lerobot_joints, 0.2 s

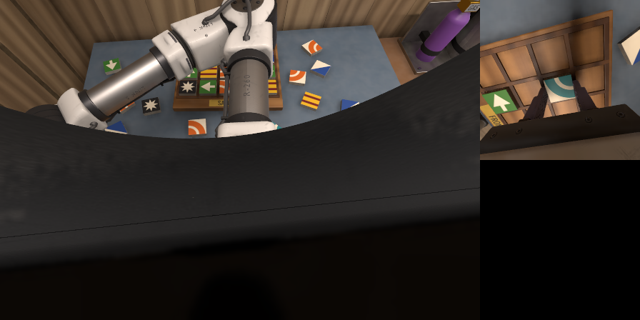R joints 15 93 -97 135 -93 83 31, 452 266 37, 1 0 -100, 100 -1 1, 49. Torso joints 630. Base. Head -6 66. Camera 229 -6 578, 40 -4 -91, -10 -99 0
{"j1.pos": 15.3, "j2.pos": 93.3, "j3.pos": -97.0, "j4.pos": 135.1, "j5.pos": -93.4, "j6.pos": 83.1, "j7.pos": 30.7, "grip.pos": 45, "t1.pos": 630.5, "forward.pos": 0.0, "left.pos": 0.0, "turn_left.pos": 0.0, "pan.pos": -5.9, "tilt.pos": 66.0}

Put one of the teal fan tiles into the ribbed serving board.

{"j1.pos": 15.2, "j2.pos": 93.1, "j3.pos": -97.3, "j4.pos": 135.0, "j5.pos": -93.6, "j6.pos": 83.0, "j7.pos": 30.6, "grip.pos": 58, "t1.pos": 630.3, "forward.pos": -0.1, "left.pos": -0.1, "turn_left.pos": 0.0, "pan.pos": -5.9, "tilt.pos": 66.0}
